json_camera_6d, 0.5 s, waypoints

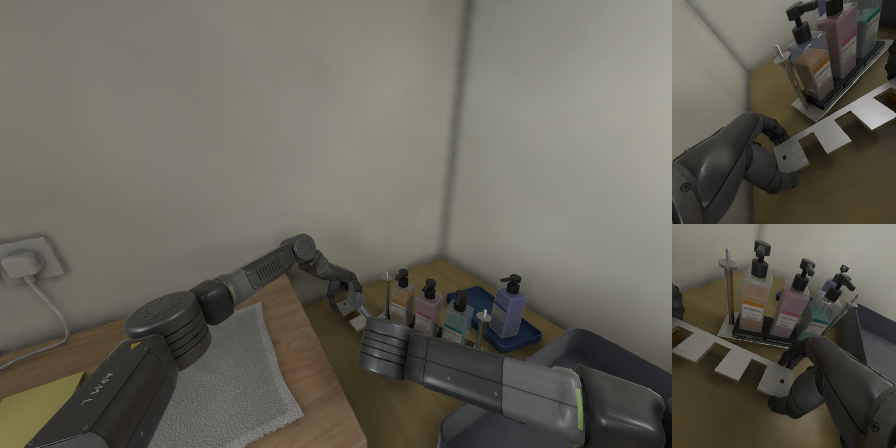R 139 293 539, -7 78 62, 87 -26 42, 45, tips 15 13 125, 23 73 126, 6 73 125, -10 40 59, -21 40 53. L 29 225 716, 14 95 27, -87 25 -43, 45, tips 15 -14 125, 23 -74 126, 6 -74 126, -9 -40 59, -21 -40 53. Base. Head 25 14. Camera 1294, -7 -92 -40
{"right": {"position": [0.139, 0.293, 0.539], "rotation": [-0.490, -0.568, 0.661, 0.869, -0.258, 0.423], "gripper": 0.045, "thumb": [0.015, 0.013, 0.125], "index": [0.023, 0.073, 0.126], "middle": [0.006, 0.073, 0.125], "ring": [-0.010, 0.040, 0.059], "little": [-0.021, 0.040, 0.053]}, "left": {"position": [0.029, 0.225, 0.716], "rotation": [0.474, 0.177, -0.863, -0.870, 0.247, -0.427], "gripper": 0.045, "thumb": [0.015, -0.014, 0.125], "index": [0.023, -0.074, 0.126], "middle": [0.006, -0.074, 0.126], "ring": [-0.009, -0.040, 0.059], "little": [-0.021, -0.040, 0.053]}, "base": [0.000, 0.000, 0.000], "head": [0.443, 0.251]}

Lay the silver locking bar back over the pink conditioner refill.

{"right": {"position": [0.145, 0.200, 0.492], "rotation": [-0.520, -0.558, 0.647, 0.851, -0.270, 0.451], "gripper": 0.030, "thumb": [0.016, 0.031, 0.122], "index": [0.023, 0.065, 0.124], "middle": [0.006, 0.064, 0.123], "ring": [-0.011, 0.042, 0.057], "little": [-0.021, 0.042, 0.051]}, "left": {"position": [0.027, 0.134, 0.665], "rotation": [0.507, 0.165, -0.846, -0.850, 0.259, -0.459], "gripper": 0.030, "thumb": [0.015, -0.031, 0.122], "index": [0.023, -0.066, 0.124], "middle": [0.006, -0.066, 0.123], "ring": [-0.010, -0.042, 0.057], "little": [-0.021, -0.041, 0.051]}, "base": [0.000, 0.000, 0.000], "head": [0.440, 0.251]}
